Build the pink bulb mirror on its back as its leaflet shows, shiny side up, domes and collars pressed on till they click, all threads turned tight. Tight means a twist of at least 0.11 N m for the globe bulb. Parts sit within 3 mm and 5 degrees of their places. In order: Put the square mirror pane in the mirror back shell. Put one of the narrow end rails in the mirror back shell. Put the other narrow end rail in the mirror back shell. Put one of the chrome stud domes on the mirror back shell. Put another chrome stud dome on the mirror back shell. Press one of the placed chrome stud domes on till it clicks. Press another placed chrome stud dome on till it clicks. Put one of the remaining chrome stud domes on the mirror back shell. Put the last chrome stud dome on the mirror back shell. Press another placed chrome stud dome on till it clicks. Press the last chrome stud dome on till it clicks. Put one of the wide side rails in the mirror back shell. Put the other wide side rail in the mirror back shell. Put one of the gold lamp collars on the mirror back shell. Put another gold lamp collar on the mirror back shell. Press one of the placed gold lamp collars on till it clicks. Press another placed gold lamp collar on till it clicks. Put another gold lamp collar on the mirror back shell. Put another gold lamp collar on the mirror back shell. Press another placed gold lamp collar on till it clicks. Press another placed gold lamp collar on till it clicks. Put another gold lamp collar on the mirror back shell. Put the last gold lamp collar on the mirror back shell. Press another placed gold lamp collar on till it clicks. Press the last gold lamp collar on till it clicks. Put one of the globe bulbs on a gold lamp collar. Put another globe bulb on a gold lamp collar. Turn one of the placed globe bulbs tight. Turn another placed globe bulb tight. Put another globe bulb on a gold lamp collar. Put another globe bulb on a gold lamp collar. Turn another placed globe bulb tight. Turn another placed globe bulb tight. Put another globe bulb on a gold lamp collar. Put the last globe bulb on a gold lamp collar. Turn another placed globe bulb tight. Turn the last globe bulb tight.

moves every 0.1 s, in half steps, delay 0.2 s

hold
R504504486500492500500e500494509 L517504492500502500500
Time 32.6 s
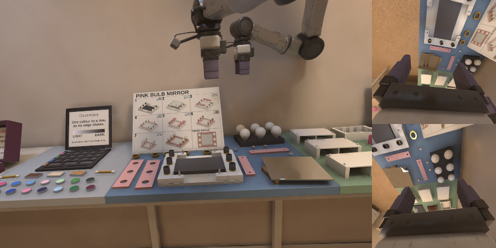C513 R560508493500600500505500600094e637483511 L520506423500600500505500600094e544460345

R509510465500482500500e499488522 L540508478500508500500
R516518444500472500500e494480534 L564514463500512500500
R517520431500466500500e487482534 L579518454500514500500
R499500502500500500500 L499500502500500500500
hold
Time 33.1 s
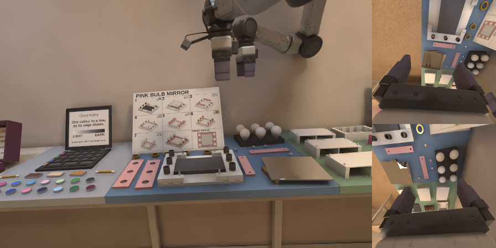C513 R562510487500600500494500600094e636481515 L532508416500600500513500599094e548464336

hold
hold
hold
hold
R503502497500498500500
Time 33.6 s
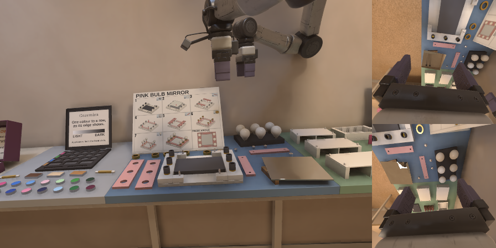C513 R562510487500600500494500600094e636481514 L527507419500600500510500599094e547463340

R512510488500490500500e510502493
R525522474501474498500e524508480
R541534457501460498500e539512467
R554540441500448500500e551512459 L501500498
R562538433500440500500e560510454
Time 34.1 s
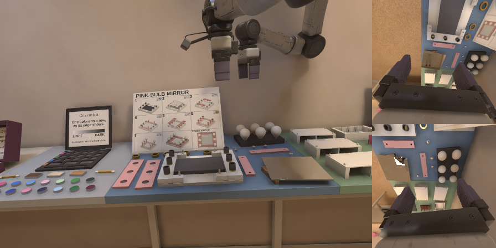C513 R567514481501600500477500597094e641482511 L527507419500600500510500599094e547463340

R563532432500440500500e559506450
R558526438500444500500e556502453
R549518449497454501500e548500460
R533510464497468501500e534500471
R517504481500484500500e517500486
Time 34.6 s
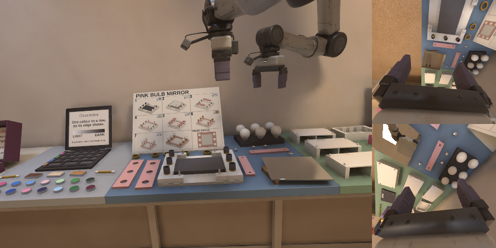C513 R582522465500600500432500574094e656484499 L527507419500600500510500599094e547463339

R505500493500494500500e504500495
hold
hold
hold
L526506485500504500500
L552512471500510500500
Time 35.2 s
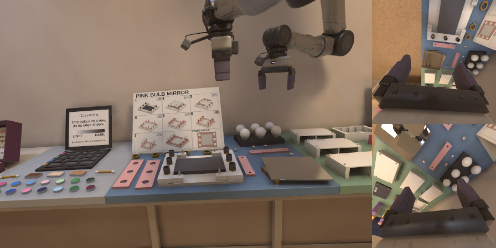C513 R584523462500600500427500568094e658484497 L527507419500600500510500599094e547463339

L576518457500514500500
L586520455500516500500
L592520451500516500500e531514444
L590520450500516500500
L589520447500516500500
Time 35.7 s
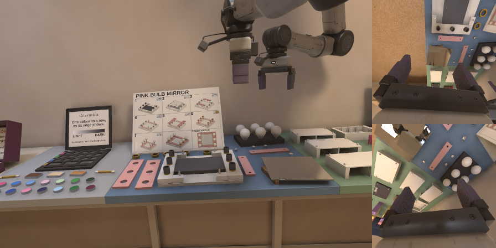C513 R584523462500600500427500568094e658483497 L544511410500600500521500598094e554467327

L591522448498518499500
L592520451498518499500
L589520452501516498500
L590520450501516498500e538506453
L591520448500516500500e536504457
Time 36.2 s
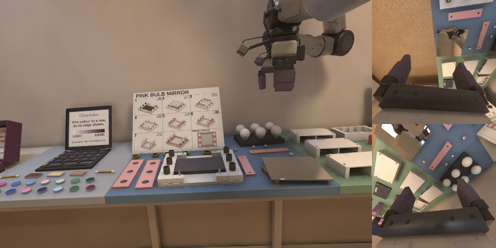C513 R584523462500600500427500568094e658483497 L568516396499600500536500593094e564471313

L590520450500516500500e540504459
L590520450498516499500e544504460
L590520450498518499500e545504463
L589520452500518500500e547502462
L587520451500516500500e547500464
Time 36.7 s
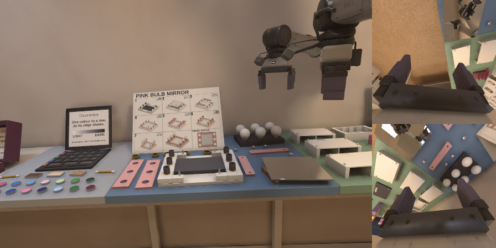C513 R584523462500600500427500568094e658483497 L592522382500600500550500587094e575472302

L583518456500514500500e543500467
L566516464500512500500
L546510474501508498500
R500500500 L524504486501504498500
hold
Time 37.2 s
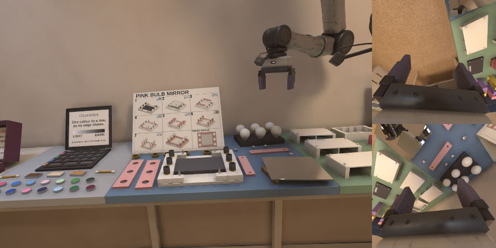C513 R584523462500600500427500568094e658483497 L613526371499600500561500579094e586472294

hold
hold
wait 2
B501500497
B502500492
B503500486
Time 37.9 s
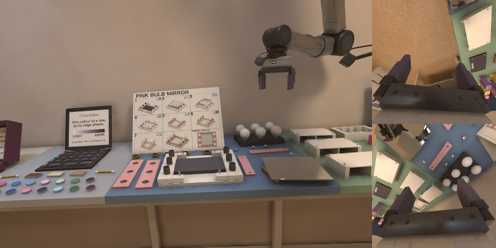C513 R584523462500600500427500568094e658483497 L615527370500600500562500579094e586471294

B505500480
B506500474
B508500468
B510501463
B512502458
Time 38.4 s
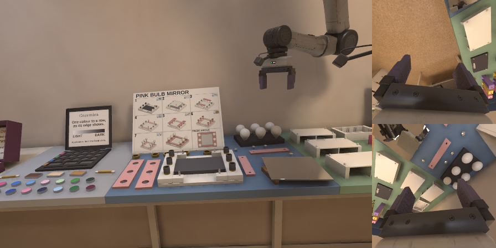C513 R586523466500600500432500573094e663483494 L610527371500600500567500574094e574471298

B513502453
B515502448
B517503443
B518504438
B520505434
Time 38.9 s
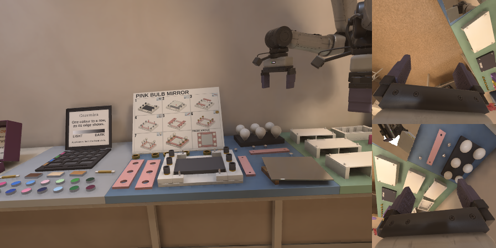C513 R590523472500600500445500584094e670483487 L597527375500600501579500562094e548471310

B522507431
B524510428
B525511424
B525513421
B526516419
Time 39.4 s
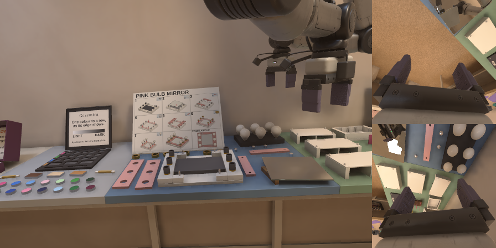C513 R595523479500600500468500595094e677483472 L578527383500600500592500540094e513471332

B527518417
B526520415
B525522414
B525524414
B524526413
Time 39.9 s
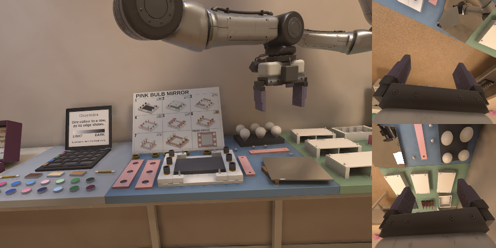C513 R601523480500600500499500600094e676483448 L555527394500600500599500510094e477471366

B521528412
B519529412
B517529414
B515530415
B513530416
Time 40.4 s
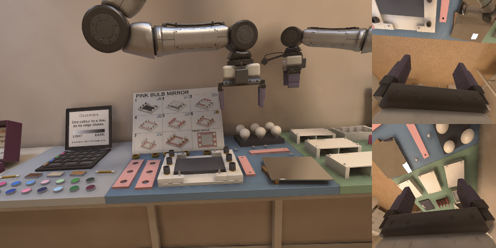C513 R605523475500600500531500595094e666483420 L534527408500600500597500478094e451471405

B511529418
B508528421
B505527423
B504525426
B503523430
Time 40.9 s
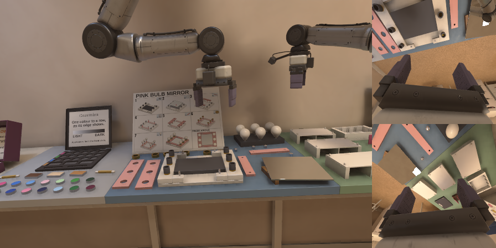C513 R607523463500600500558500582094e649483392 L519527421501600500586500449094e439471442

B501522434
B499520437
B499518441
B499515446
B498513451
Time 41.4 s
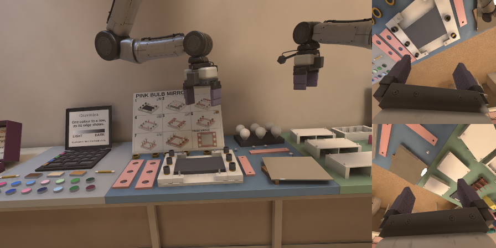C513 R606523450499600500576500565094e630483371 L511527430500600500571500430094e439471470

B497512456
B498510461
B498508467
B498506472
B499505478
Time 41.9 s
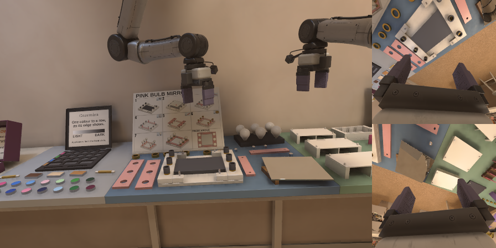C513 R606523439500600500586500551094e617483358 L508527436500600500558500419094e444471486

B499504484
B499502490
hold
hold
hold
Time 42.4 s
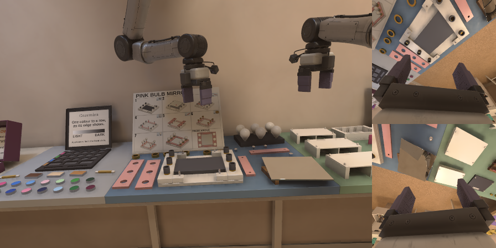C513 R605523435500600500589500545094e613483354 L508527438500600500553500415094e446471491

hold
R500504500 L500504500
R500514500e500514500 L500514500e500514500
R500528500e500530500 L500528500e500530500
R500542500e500542500 L500542500e500542500
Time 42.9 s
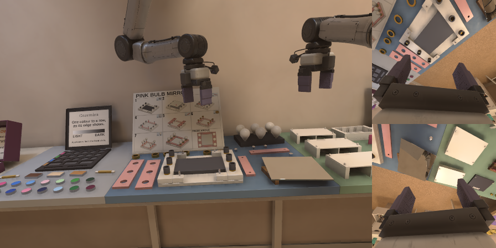C513 R606523435500600500589500545094e613484354 L508527438500600500553500415094e446472491

R500552500e500542500 L500552500e501544498
R500552500e500542500 L500552500e501544498
R500544500e500542500 L500544500e500542500
R500540500e500542500 L500540500e500542500
R500540500e500542500 L500540500e500542500
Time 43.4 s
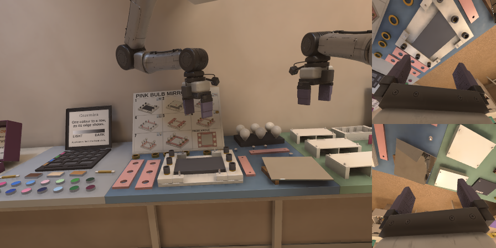C513 R605535435500600500589500545094e613495354 L508539438500600500553500415094e446484491

R500542500e500542500 L500542500e500542500
R500540500e500542500 L500540500e500542500
R500530500e500542500 L500532500e499540502
R500514500e500528500 Le499526502
hold
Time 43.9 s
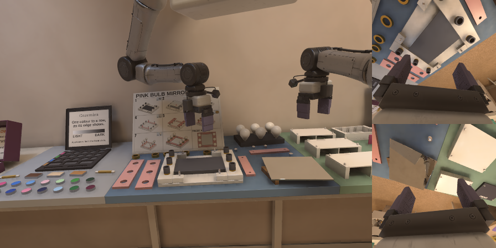C513 R605546435500600500589500545094e613507354 L508550438500600500553500415094e446495491

hold
R500502500
L500502500
hold
R499500502
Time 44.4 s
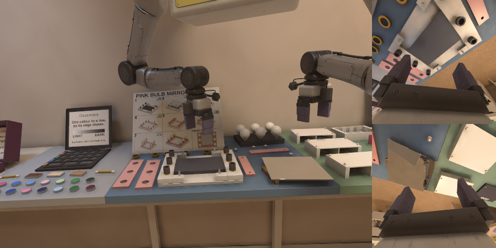C513 R605547435500600500589500545094e613508354 L508551438500600500553500415094e446496491

R495498511502498501500e514502508
R488494523506496501500e529504517
R483492534510496502500e544504528
R476490540512494503500e556502538
R473488543512492503500e569496546
R470488537512492503500e580490553
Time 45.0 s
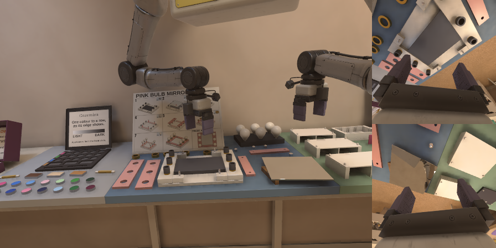C513 R603546440499600505588499548094e621509360 L508551438500600500553500415094e446496491

R474490528509492504500e588482554
R479494513505494504500e591474556
R488500501501496503500e591464556
R499506488497498501500e591456551
R510508478493500501500e585448546
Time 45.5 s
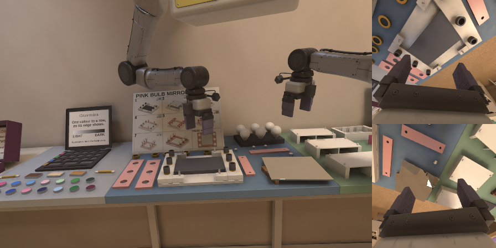C513 R596543448496599513585497553094e644503374 L508551438500600500553500415094e446496491

R520510469491504500500e579446539
R527510464490508498500e570446531
R531510464488510497500e558448523
R530506467488510497500e545454518
R527506475491508496500e532464512
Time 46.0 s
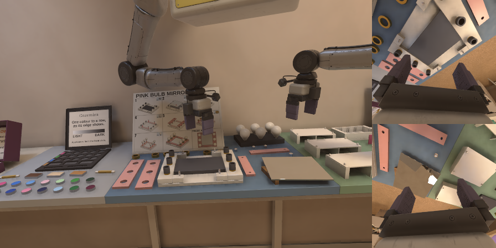C513 R600546440497600506586499550094e663490384 L508551438501600500553500415094e446496491

R520504480495506498500e521476507
R511502490e512486503
R502500495e504496502
Re499498502
hold
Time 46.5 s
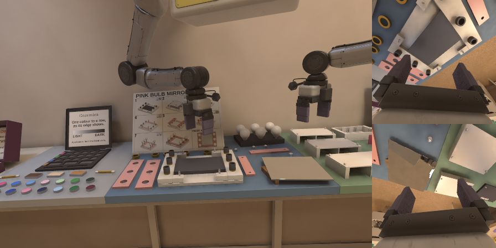C513 R605547435500600500589500545094e668484385 L508551438500600500553500415094e446496491

hold
R487514485502486496461 L529510500498508499461
R475530467503470493500 L562518499495516498500
R466540454507458490500 L589524498491522496500
R461544450509452491500 L597528497491526496500e595526518
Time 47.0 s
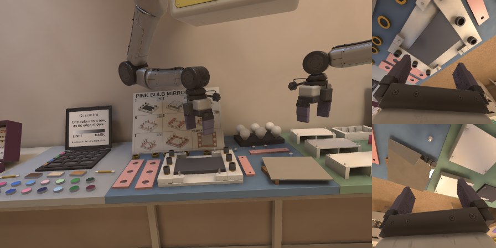C513 R603549433501600501586498551094e667486385 L512552438501600499550499413094e452499492

R456548446509450491500 L601528499491526496500e601522518
R456548446510450491500 L603528500491526496500e599516513
R456548446511450494500 L604528498490526498500e597512508
R456546446511450494500 L604530498490528498500e597508503
R457546448511452494500 L604530498488528497500e596504501
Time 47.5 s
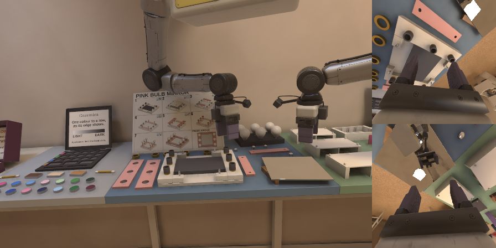C513 R593561419507599512555487582056e660492381 L538560438503599490528490405056e478504495

R456544450512454497500 L601528499490526498500e596500496
R465534461509462500500 L600528501489526500500
R476524470506474501500 L601528499489526500500
R489512486503486499500 L598526500489526500500
L592524499491524500500
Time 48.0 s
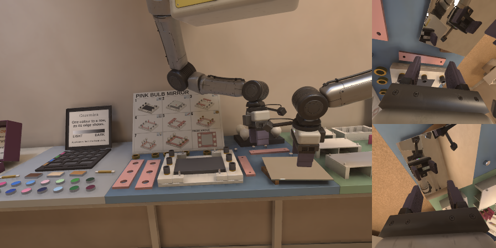C513 R582572407503597523518476596055e654497378 L566568437499598479504480402055e504504493

R502500501500500500500 L574520500494520499500
L553516499496514500500
L524508500
L507502499498502499500
hold
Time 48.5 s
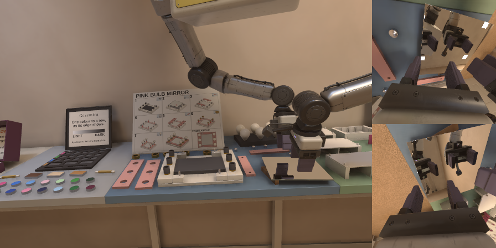C513 R581573406503597524514475596055e654497378 L585573437495596474486473405055e520503486

hold
R499528502501500498500 L499528502503500499500
R497554501503502499500 L501552503503500497500
R496548500 L497546501
R499524497 L500524500
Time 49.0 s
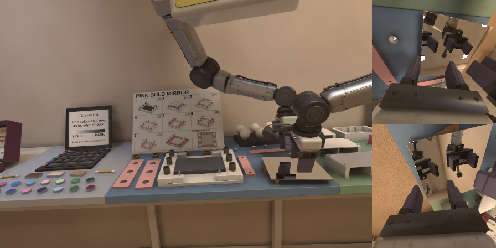C513 R581577406504597525514475596055e652499379 L586577437495596474486473405055e520504484

R502514501 L502514501
R500512500 L502512501
R498508504 L497508497e504498500
R500502509 L499502493
R504500511 L500500491
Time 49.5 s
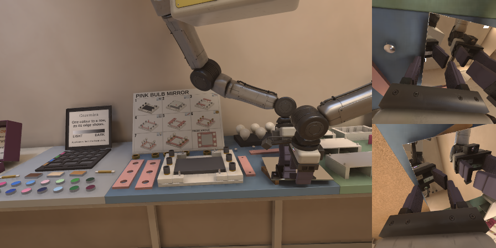C513 R581583406503597526515474595055e650500379 L586583437496597474486474405055e521505482

R502500510 L500500491
L499500493
R500500504501500498500
R500500504 L498500495500500500500
hold
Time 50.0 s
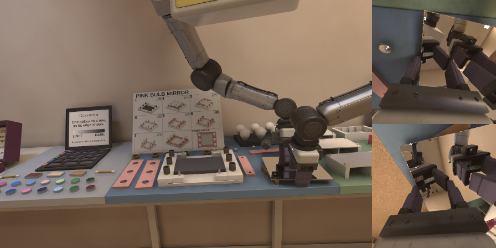C513 R581583407503597525515475596056e650500380 L585584436496597475486475404056e521505481

hold
R500478504e511494505 L498476495
R498454505 L498454495
R491442509 L490442498
R480444511 L477444498
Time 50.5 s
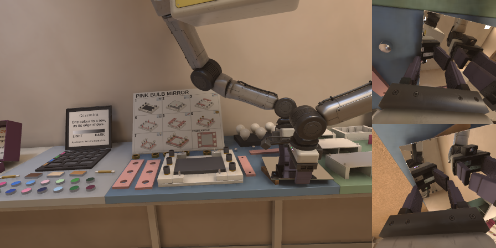C513 R581580407504597525515475596056e651499380 L585580435496597475486475404056e520504484

R459458515502498501500 L455456504
R444472519 L440472508498498499500
R429484521502496501500 L425486511498496499500
R426494520e441542524 L422494509e433496532
R426498520503498499500e438540527 L421498511497498501500
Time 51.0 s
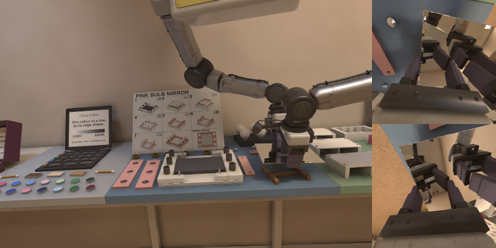C513 R572570410503597525514475596056e645504381 L575570438497597476487476404056e509503493

R427498522503496499500 L423500512497498501500
R425500522 L421500511497498501500
R426500520 L419500510497496501500
R425498522502496501500 L421500511
R425498522 L421500511500498500500
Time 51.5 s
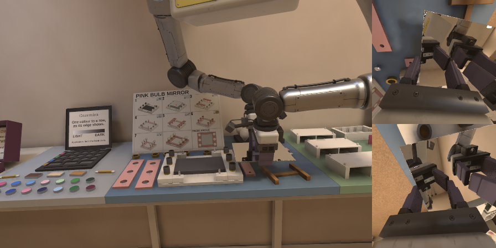C513 R552570414503597525511475596056e628513387 L555569442497597475489475404056e490501500

R426498520 L421500511500498500500e430484515
R426498520500498500500 L421498511497496501500e430480515
R425498522500496500500 L421498511e427478512
R425498522503496499500 L421500511500498500500e425476506
R426498520 L419500510500498500500e426474504
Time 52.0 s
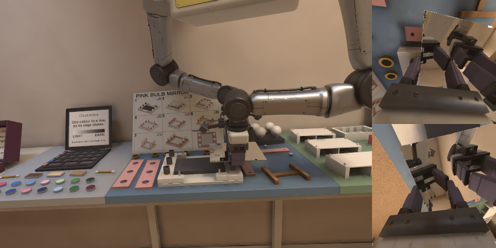C513 R533569418502597525508475597056e610519391 L535569446498597475492475404056e472496503

R426498520502496501500 L421500511497496501500
R427500522 L424500513
R432502520500498500500e432500525 L428504510498498499500
R443510514500498500500 L441510505
R459516513 L457516503499498502500
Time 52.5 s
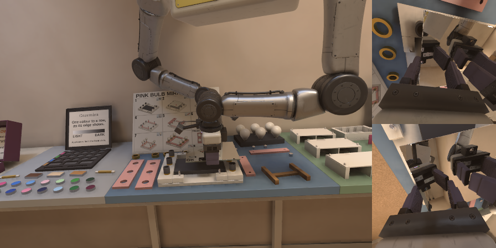C513 R513570422501597525505475597056e591520396 L515570451499597475495475403056e453489504

R481512509 L477514498
R493504506 L491506496
hold
hold
R499512506 L500512496
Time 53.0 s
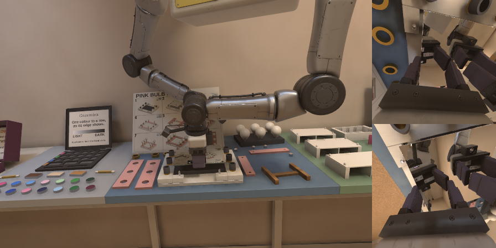C513 R506572423501597525504475597056e586520398 L507573452499597475496475403056e449487503

R499526506503500499500 L500526496
R500530504 L500530496
R500526504 L498526495500500500500
R499516506 L498514495
R499506506502500501500 L500504496
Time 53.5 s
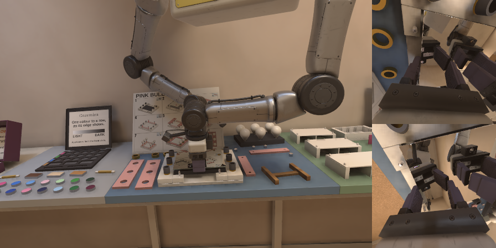C513 R506577423501597525504475597056e585520398 L507578452499597475496475403056e450490502

L500500496
hold
L501500494498500499500
R501500503 L501502494
R501504503 L501504494
R501510503 L501508494
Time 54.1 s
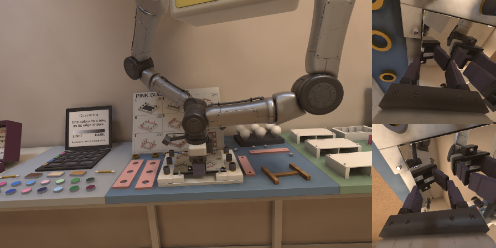C513 R506579424501597525504475597056e585520398 L507579452499597476496476403056e450490501

R500512504 L500512496
hold
R500502504
hold
hold
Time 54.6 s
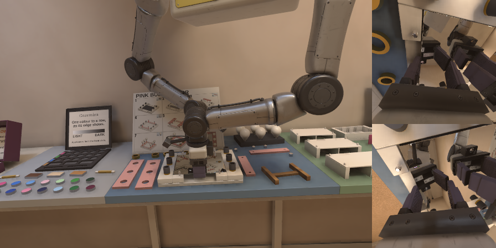C513 R506581423501597525504475597055e584520398 L507581452499597476496476403056e451491501

R501500498
R500498491
R499484482 L499500502
R499468478 L500498511498500499500
R500452471 L500484520e499482517
R504446471500500500494 L501468522
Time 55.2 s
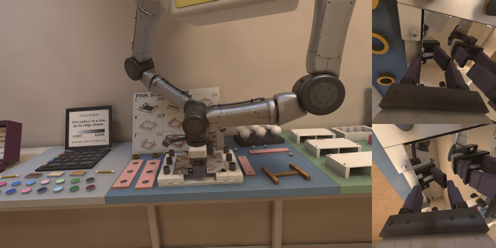C513 R506578420501597526504474596055e585520396 L507581452499597475496475403055e451491501

R527462479498498499500 L501452527
R555486485494498499500e554504496 L504444526500504500484
R580500487491500500500e578502497 L524458510504520500500
R592502486491500500500 L546482485507538499500
R600502481489498500500 L568494464509556500500
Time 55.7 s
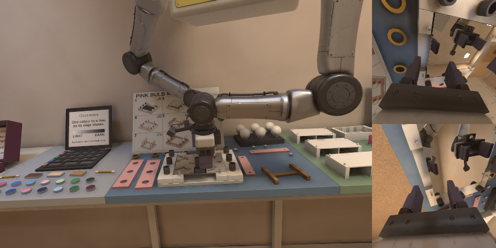C513 R516570415500597522504478597049e596520392 L509570458498597476490476403053e450484507

R599502483489498500500 L576492461510566498500
R598500486491498500500 L580490463511568496500e630528512
R597500484489498500500 L578490462510568493500e633520506
R598500482489498500500 L581490461510570493500e632514497
R597500484489498500500 L578492462508570492500e627508488
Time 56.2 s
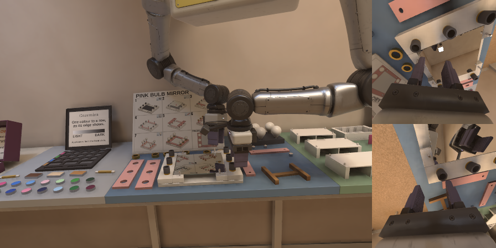C513 R542570410500599513502487599049e622516388 L528568448491599488438485423039e481492510

R597500484489500500500 L573500464506568492500e613504482
R597502484491500500500 L563512471507568490500e580512472
R592502484491498500500 L549528478505568489500e541522466
R586500483492498499500 L534542482502564490500e510530463
R567500488492500499500 L518546493501552492500e492528468
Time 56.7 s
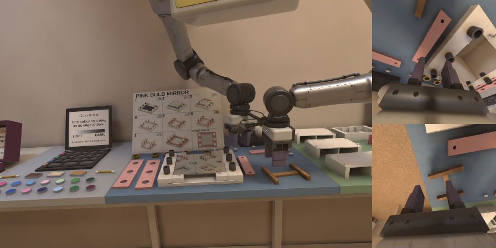C513 R568570406499600504501496600049e645505385 L546570440496600499403496475039e505495504

R547500492 L508540497501538494500e484522476
R523500497 L500524500500520496500e488512488
R507500499 Le495504496
hold
hold
